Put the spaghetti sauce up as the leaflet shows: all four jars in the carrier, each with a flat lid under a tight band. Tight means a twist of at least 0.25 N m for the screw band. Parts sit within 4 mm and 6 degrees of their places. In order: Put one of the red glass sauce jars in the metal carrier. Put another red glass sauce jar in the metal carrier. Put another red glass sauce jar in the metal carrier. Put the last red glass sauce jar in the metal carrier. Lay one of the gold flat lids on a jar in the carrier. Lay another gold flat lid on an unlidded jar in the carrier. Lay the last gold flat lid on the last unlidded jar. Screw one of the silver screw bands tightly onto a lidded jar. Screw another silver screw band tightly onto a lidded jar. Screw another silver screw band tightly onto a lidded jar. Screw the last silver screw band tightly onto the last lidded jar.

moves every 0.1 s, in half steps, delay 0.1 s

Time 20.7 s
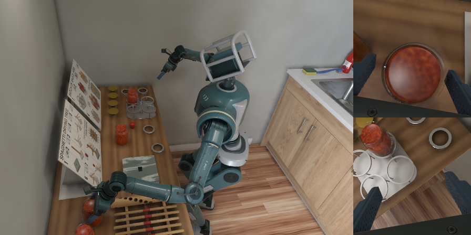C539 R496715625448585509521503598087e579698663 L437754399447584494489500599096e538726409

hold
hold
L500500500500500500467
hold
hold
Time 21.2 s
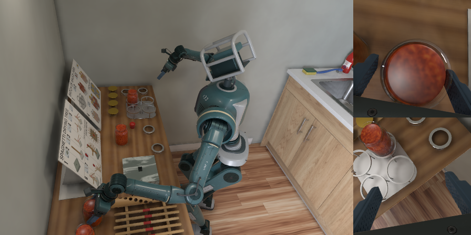C539 R496715625448585509521503598087e579698663 L436755399447584494489500599081e539727409

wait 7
L502500499
hold
hold
L503462501500504500500
L506424510500508500500
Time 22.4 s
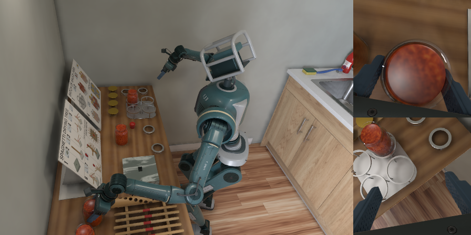C539 R496715625448585509521503598087e579698663 L437755399447585494489500599075e539726409

L511390535499514503500
L524386565498520501500e496468486
R501500502 L535414593498522501500e502486492
L543448614501520502500e508502498
L547476625501518502500e509514504
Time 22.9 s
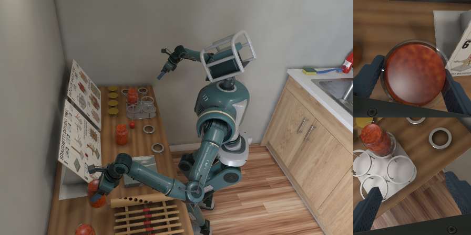C539 R496715625448585509521502598087e579698663 L442732412447585501503501600075e538719406

L548488627501518502500e502518508
L550496631500518500500e494518510
L549496629500516500500
L549496629501516502500
L549496629503518501500
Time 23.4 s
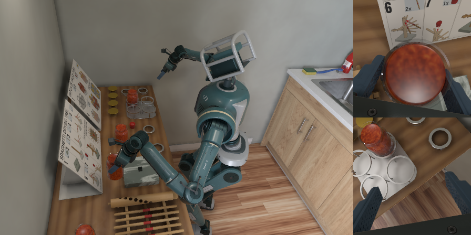C539 R496715626448585509521502598087e579698663 L455730449448585510520501598075e536724409

L551496632503518501500e452524537
L549494629501516502500e443516542
L549494629501518502500e438498540
L549494629503518501500e431480540
L547496630502516499500e422482552
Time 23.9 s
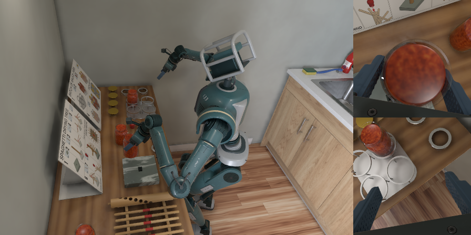C539 R496715626448585509521502598087e579698663 L468730484450585518535501593075e520725419

L539496632502516499500e414476568
L527498635503518501500e418480586
L513500634501518502500e424478592
L495500635500518500500e434486605
L479500632502518499500e450494610
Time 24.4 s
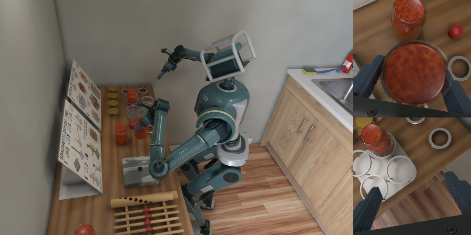C539 R496715626448585509521502598087e579698663 L475731517453585525548501588075e502720437

L467502635503518501500e462496610
L459502632503516501500e470492608
L456502632503516501500e478488605
L456502632503518501500
L457506629503520501500
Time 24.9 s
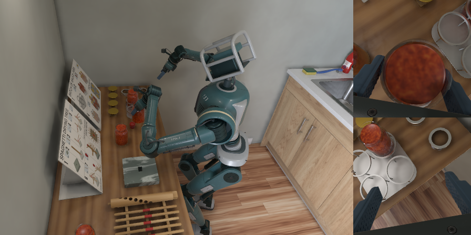C539 R496715626448585509521502598087e579698663 L464733556459585533563500578075e492717472

L460512622503520501500
L468520597503516501500
L479524563
L490514531501504502500
L498502508
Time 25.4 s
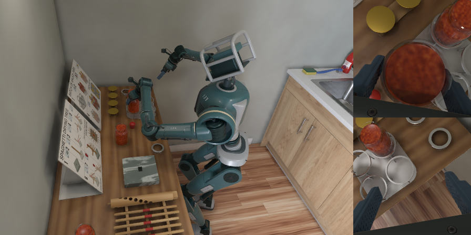C539 R496715626448585509521502598087e579698663 L456739581463585538572500569075e493715490

hold
L500496500503500501500
hold
hold
L498494520
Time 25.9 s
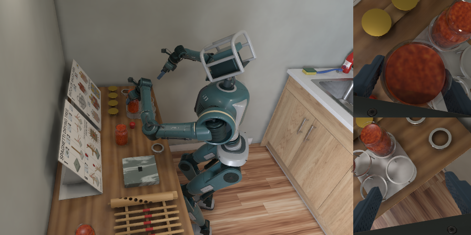C539 R496715626448585509521503598087e579698663 L456739581463584539573500569075e493715490

L498494540501500502500
L501500538
L500506523
L498512508
L502516503
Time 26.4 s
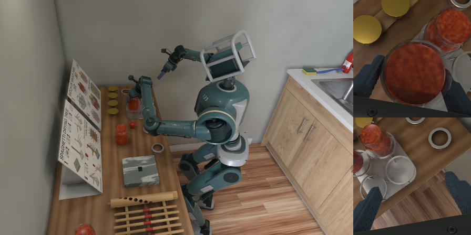C539 R496715626448585509521502598087e579698663 L455741588463584539573500569075e494714497

L503518501
L502520499
L501530497
L501536497
L502534499
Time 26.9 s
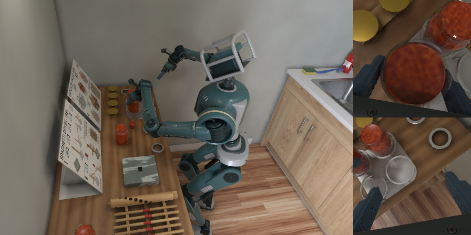C539 R496715626448585509521503598087e579698663 L455747589463584539573500569075e495717496

L503524501
L503510501
hold
hold
hold
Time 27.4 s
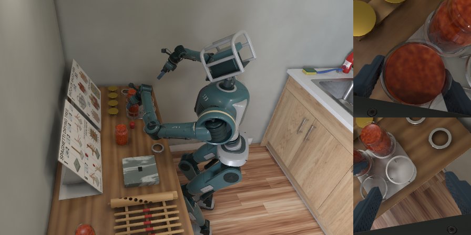C539 R496715626448585509521503598087e579698663 L455754589462584539573501569075e496719496

L500500500500500500513
hold
hold
hold
L499498498
L499470498
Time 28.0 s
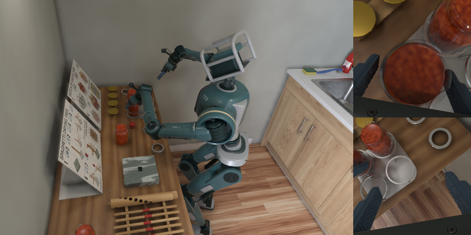C539 R496715626448585509521503598087e579698663 L455753589462584539573501569088e496719496

L500436496500498500500
L498416476500492500500
L494416450498486501500
L488438412498478501500e483492443
L488468382500472500500e486510416
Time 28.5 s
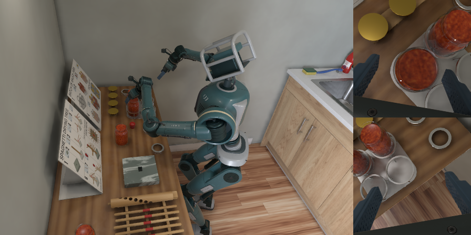C539 R496715626448585509521503598087e579698663 L454735581459584536567501574088e492713489

L485488366500470500500e490516399
L485498366500474500500
L485504363499476498500
L484504361499476498503
L485504363498476501500
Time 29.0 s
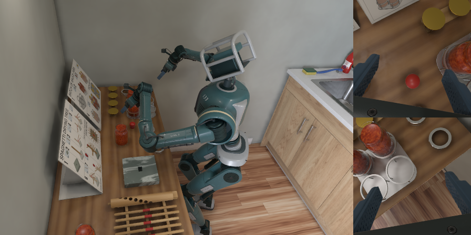C539 R496715626448585509521503598087e579698663 L451732545451583526547501588088e492717461

L487504362498476501500
L487504362499474498500
L486504365499476498500
L487504366499476498500
L486504365500476500500
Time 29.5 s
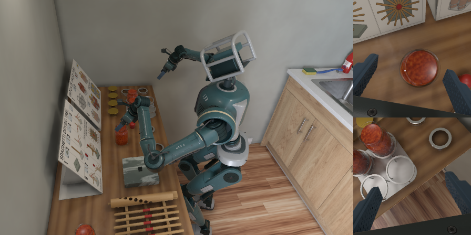C539 R496715626448585509521503598087e579698663 L448733509446583514526501596091e503716434

L486502365498476501500
L487502366497476499500
L487500366500476500500
L487502366500476500503
L487502366500476500500
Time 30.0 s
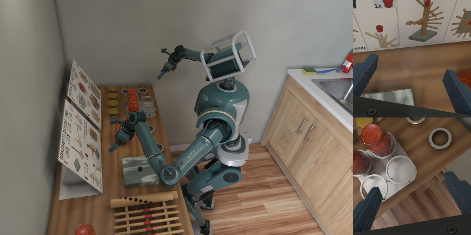C539 R496715626448585509521503598087e579698663 L444733472444583502504501600091e520710412

L487502366500476500500
L488500368500476500500
L488500368498476501500
L487500366498476501500
L487502366500478500500
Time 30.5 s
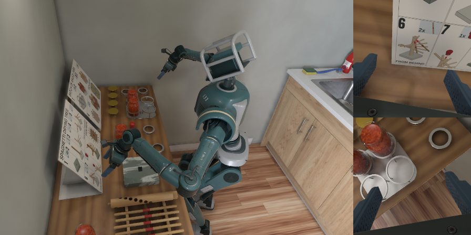C539 R496715626448585509521503598087e579698663 L442733438445583490483501599094e534702403

L489502365500476500500
L489500365500476500500
L487500366498476501500
L487500366499476503503
L488500368499478503500
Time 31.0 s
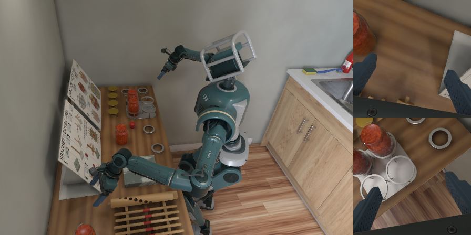C539 R496715626448585509521503598087e579698663 L439734398449583477460500592094e541695399

L490500374500478500500
L491502401500482500500
L495502431498488501500
L496500465498494501500
hold
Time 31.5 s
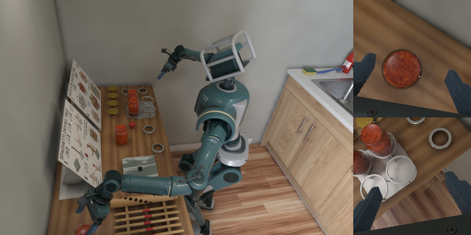C539 R496715626448585509521503598087e579698663 L438734372452583470447500585097e537698401

hold
L500500500
L502504499
L501520497499498498500
L501538497
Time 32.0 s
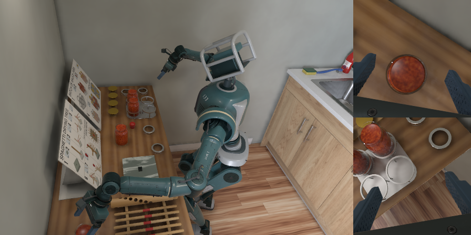C539 R496715626448585509521503598087e579698663 L437734370452582469446500584097e537699401

L501550497499500498500
L502554499
L501556502
L500552500
L500544500
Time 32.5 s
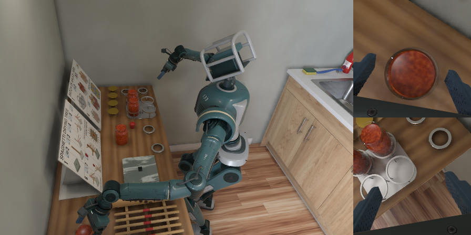C539 R496715626448585509521503598087e579698663 L438748370453583469446501584097e537702401

L500534500
L500518500
hold
hold
L500500500502500499466
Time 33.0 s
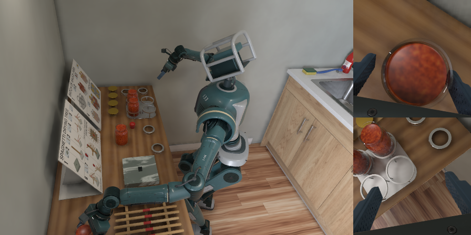C539 R496715626448585509521503598087e579698663 L438754370453583469446501584097e537703402

hold
hold
L500500500
hold
hold
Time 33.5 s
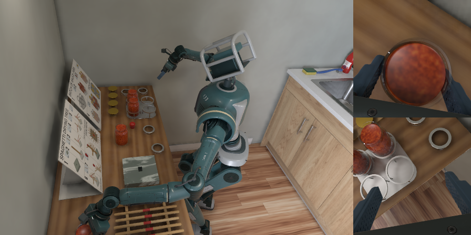C539 R496715626448585509521503598087e579698663 L437754370454583469446501584075e536703402

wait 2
L502470508500504500500
L503438521500508500500
L506416554499514503500
L513418590499520503500
L517436610500524500500
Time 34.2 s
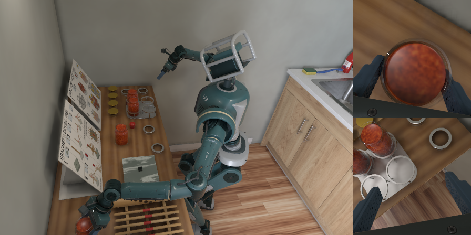C539 R496715625448585509521502598087e579698663 L438745376452583472451501587075e539699400

L517450617500524500500
L517458622500522500500
L518460619501520502500
L518462619501520502500
L518462623500522500500
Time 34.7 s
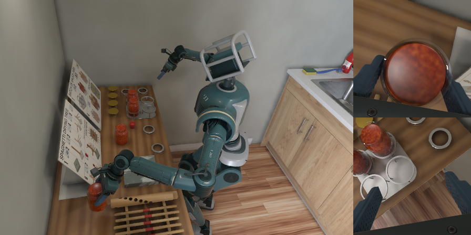C539 R496715626448585509521502598087e579698663 L442732407448583482470501595075e544693398

L516462624501522502500
L515462623501522502500e462526515
L516462620501520502500e452528521
L517460622501520502500e441532530
L517462622501520502500e435532535
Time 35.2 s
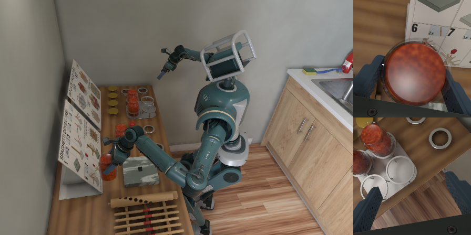C539 R496715625448585509521502598087e579698663 L447723443445584494490501600075e532701403

L515464614501520502500e433528541
L514472591500516500500
L511478563500512500500
L505486532
hold
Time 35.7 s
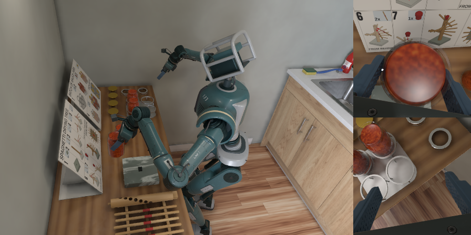C539 R496715626448585509521502598087e579698663 L451716467445584501505501600075e519705412

L501496502
L503496501501500502500
hold
hold
B500500499
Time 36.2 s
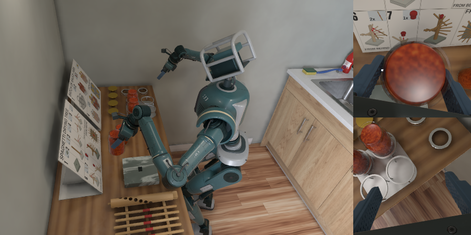C539 R496715625448585509521503598087e579698663 L450716467445583502505501600075e519705412

B501499492
B502497479
B504495465
B505493451
B506492441
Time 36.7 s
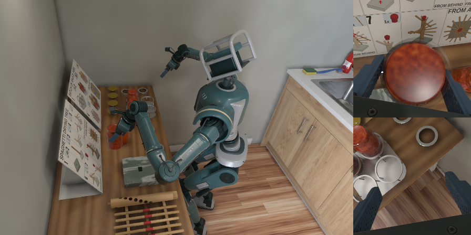C539 R505715636449585514531502595087e591698665 L444716483445584507514501599075e507705421

B507491432
B507491429
B507490428
B507490430
B506491437
